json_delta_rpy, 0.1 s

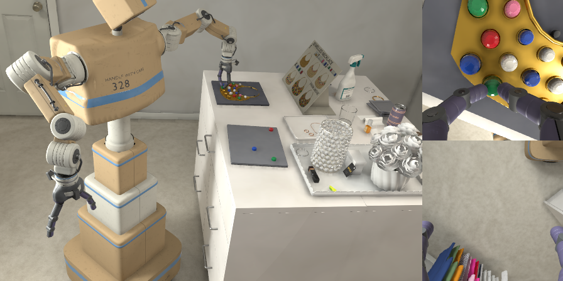R 405 -524 177, 0 0 -100, 0 100 0, 126, tips 0 -74 146, 0 74 147. L 24 747 36, -1 0 -100, 97 -26 0, 10, tips 0 13 145, 0 -13 146. Base. Camera 1188 -994 1071, -47 68 -56, 78 62 9

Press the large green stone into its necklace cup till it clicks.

{"right": {"position": {"x": 0.0, "y": -0.9, "z": -0.4}}, "left": {"position": {"x": -0.2, "y": -0.8, "z": -2.1}, "grip": 0.00}}
